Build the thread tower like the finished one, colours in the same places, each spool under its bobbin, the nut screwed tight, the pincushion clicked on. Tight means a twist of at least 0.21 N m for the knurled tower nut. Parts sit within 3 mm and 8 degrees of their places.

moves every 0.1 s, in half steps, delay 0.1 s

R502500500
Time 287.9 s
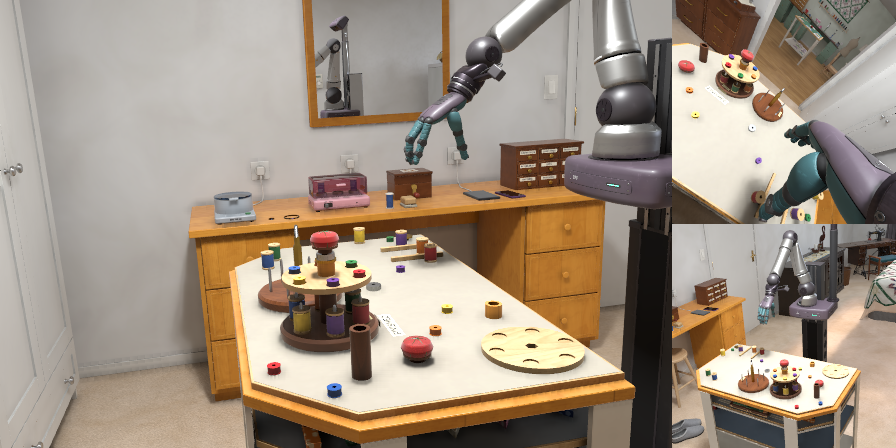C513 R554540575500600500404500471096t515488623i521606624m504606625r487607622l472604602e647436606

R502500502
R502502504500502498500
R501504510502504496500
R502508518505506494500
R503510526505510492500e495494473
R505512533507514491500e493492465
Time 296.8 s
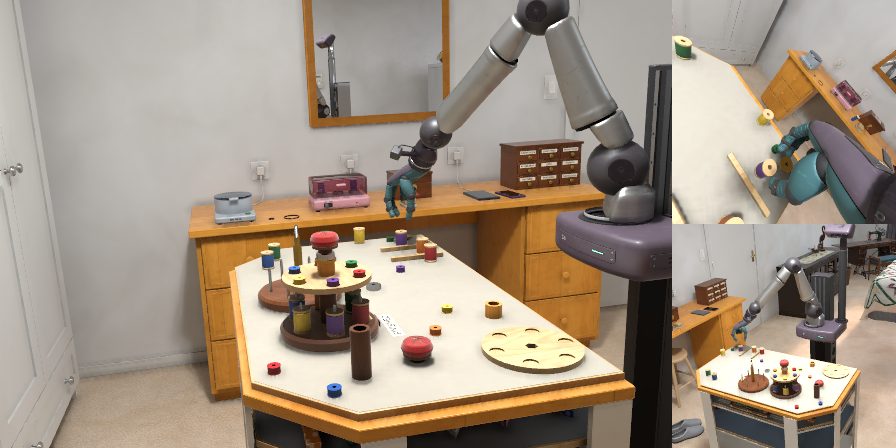C513 R537583628500600500442500582040t515519624i524575626m506575625r490540566l479539560e605468567

R502512502500502500500
hold
hold
hold
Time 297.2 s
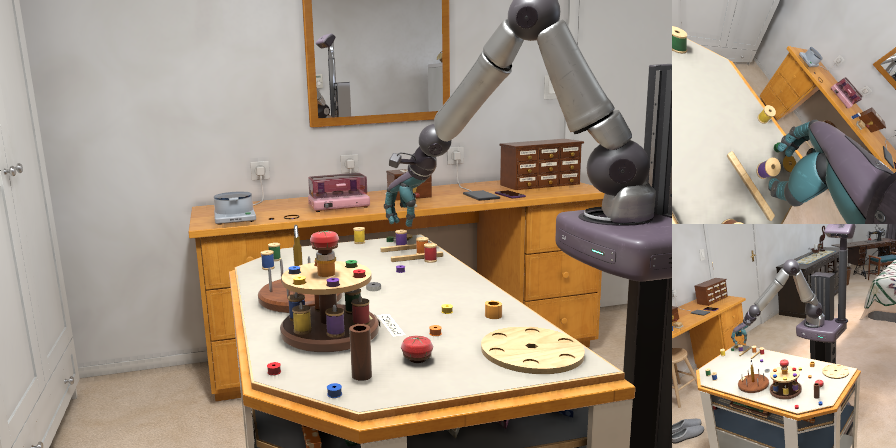C513 R537586629500600500443500582041t515518624i524575626m506575625r490540566l478539560e600471566

hold
hold
R504496500
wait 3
R502502500
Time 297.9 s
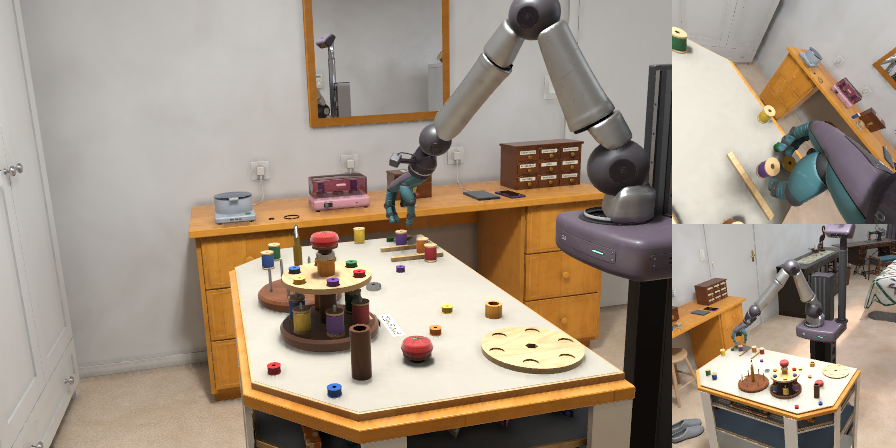C513 R537586629500600500443500582041t515518624i524575626m506575625r490540566l478539560e600470566

R500518500
R500534502
R500540502
R502536502
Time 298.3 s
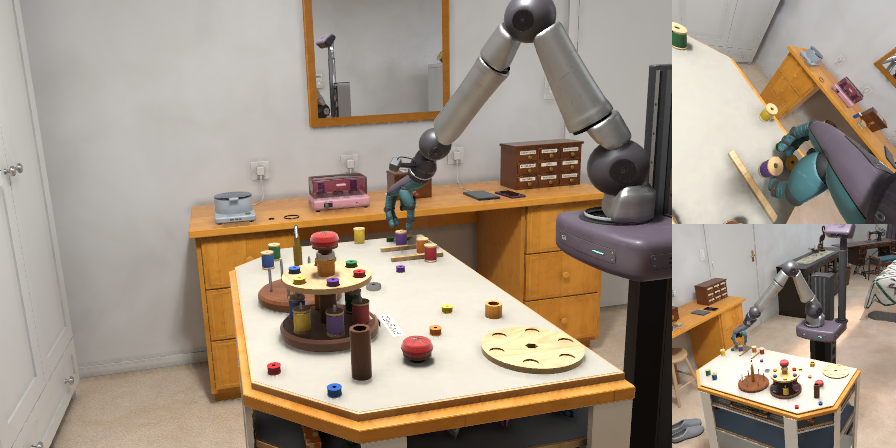C513 R537589629500600500443500582041t515518624i524575626m506575625r490540566l478539560e598472566

R502526500
R502516500
R502508500
hold
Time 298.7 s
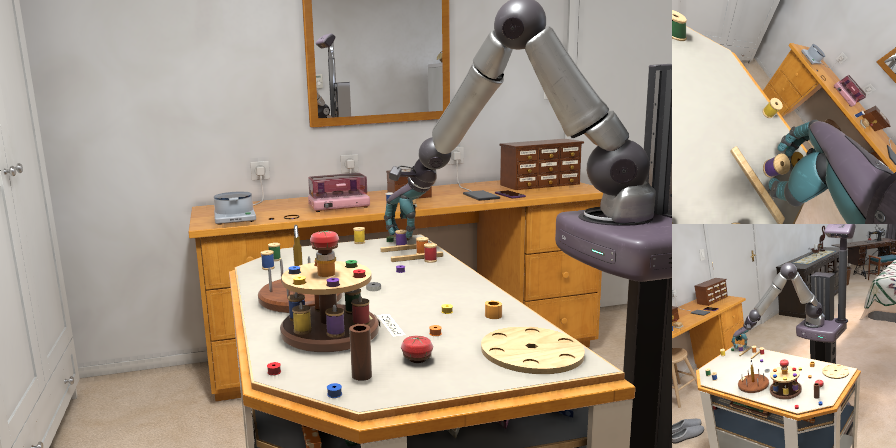C513 R537594629500600500443500582041t515518624i524575626m506575625r490540566l478539560e593474566

hold
Rt500506500i500493500m500494500
Rt500504500i500496500m500496500
Rt500506499i500497499m500497499r500500499l500500499
Rt500503500i500494500m500495500r499500500l501500500
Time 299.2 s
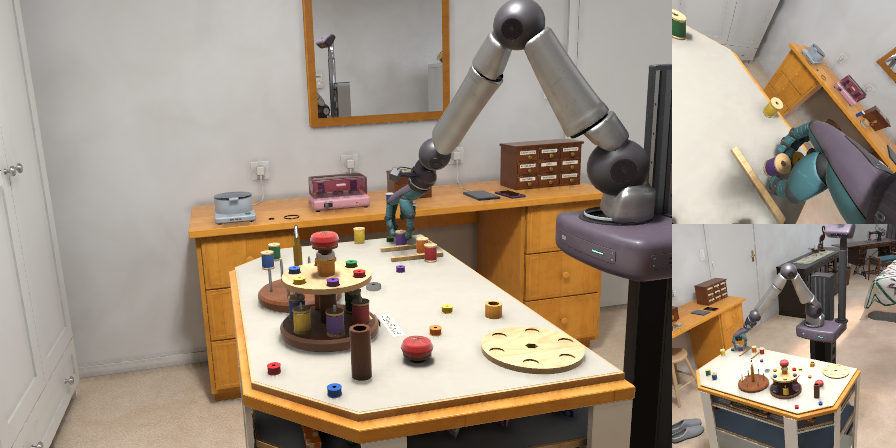C513 R537594629500600500443500582033t515522624i524570626m506571625r490540566l478539560e593475566

Rt500503500i500495500r499500500
Rt500502500i500495500m500496500r500500501
Rt500503500i500496500m500495500
Rt500504500
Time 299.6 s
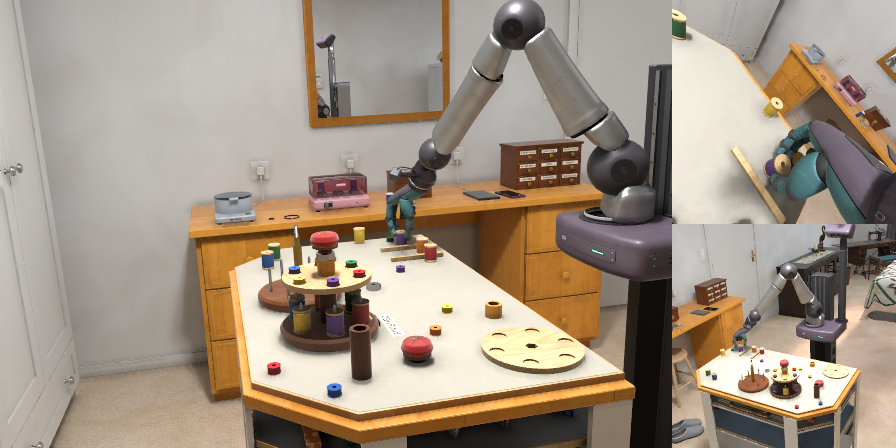C513 R537594629500600500443500582026t515525624i524566626m506566625r490540566l479539560e593475566

Rt500502500i500499500m500499500r500500499
Rt500507498i499497498m500498498r500500498l500500498
Rt501512497i499495498m500496497r500500497l500500497
Rt501512497m500495498r500500497
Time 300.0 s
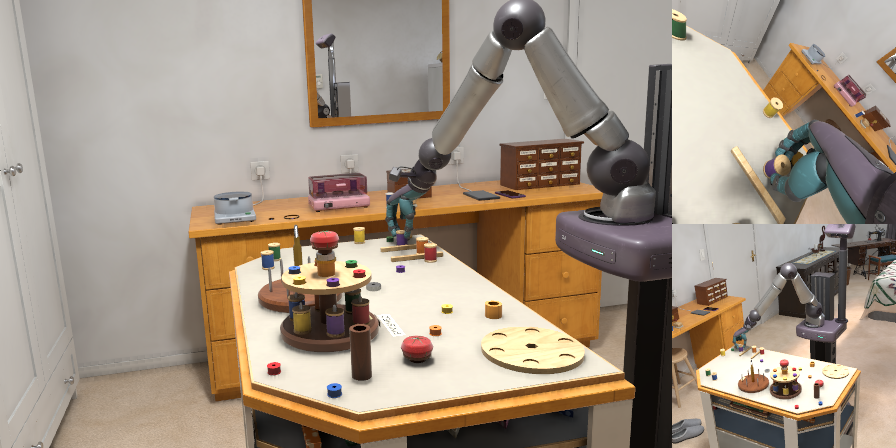C513 R537594629500600500443500582023t515526624i524564625m506565625r490540566l479539559e593475566

R502494498t501512497i499494498m500494498r500500497l501500497
R498474492t501512497i499493498r500500497
R492448482500502500500m500493498r500500497l501501498
R479432456500508500500t501513497r500500497l500500498
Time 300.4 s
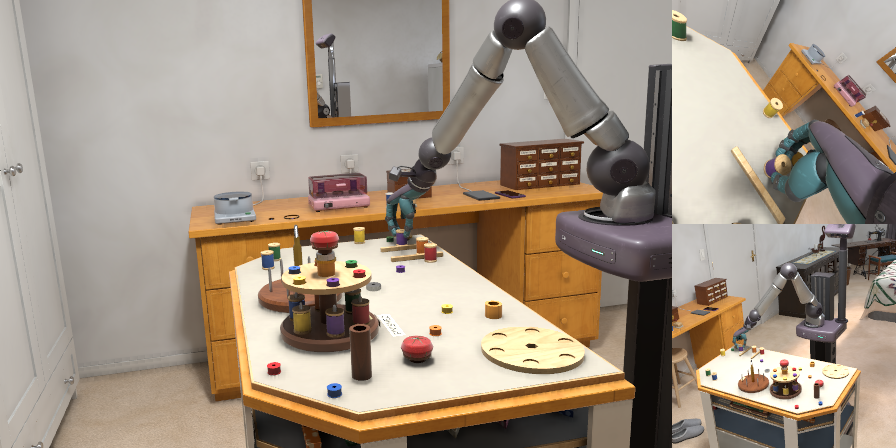C513 R537593629500600500443500582022t515527624i523563625m506565625r490540562l479539556e594474565

R463426428500512500500l500500498
R451438403500516500500r500501497l500500498e523484428
R445450391500518500500l500501498e513492428
R443462387500520500500e501502432
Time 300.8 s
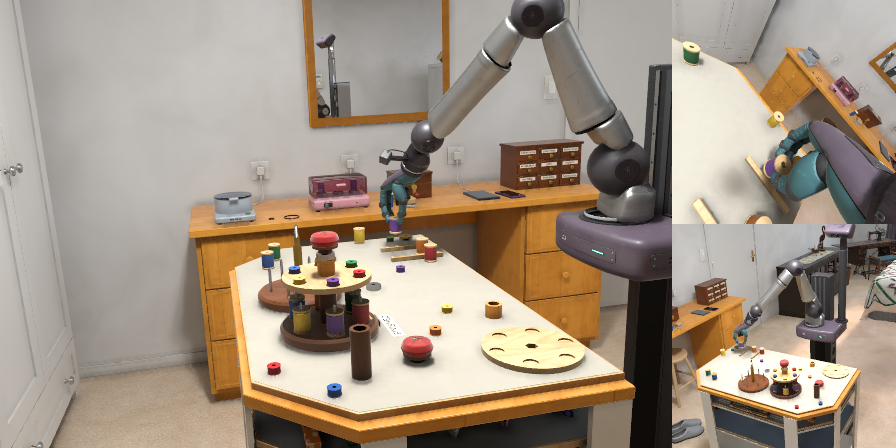C513 R531582618500600500448500585021t515527624i524563625m506565625r490540559l479540553e600470557

R442470383500520500500e493508436
R440478383500520500500r499501499l500501499e487514442
R440482381500520500500e481520446
R440486381500520500500
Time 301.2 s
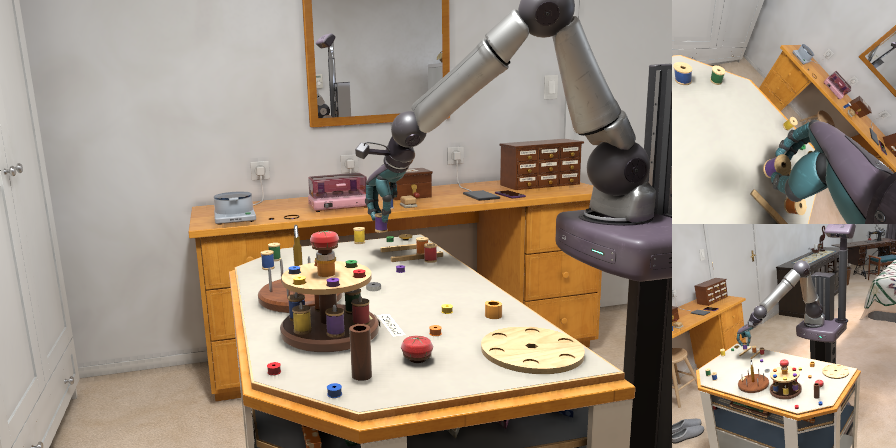C513 R521576599500600500458500591021t515527624i524563625m506565625r490541557l478541552e599471546

R440488381500520500500r500502499
R440490381500520500500
R440490381500520500500
R440492381500520500500
